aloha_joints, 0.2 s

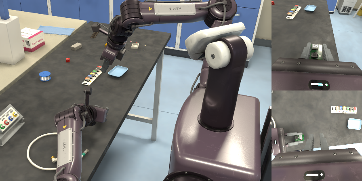R joints -3 128 14 110 -68 19 -56, 489 -420 190, 38 -15 -91, 0 -99 16, 17. L joints 69 -8 -77 63 -38 5 -122, 481 -347 42, 0 -89 -45, -100 0 0, 34. Torso joints 609. Camera 65 620 801, 23 -81 -54, -95 -30 3
[1.213, -0.145, -1.335, 1.098, -0.658, 0.080, -2.128, 0.31, -0.044, 2.234, 0.238, 1.919, -1.178, 0.333, -0.980, 0.16, 0.609]

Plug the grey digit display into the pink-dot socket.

[1.193, -0.146, -1.354, 1.082, -0.638, 0.088, -2.147, 0.20, -0.045, 2.236, 0.239, 1.920, -1.178, 0.332, -0.978, 0.16, 0.609]
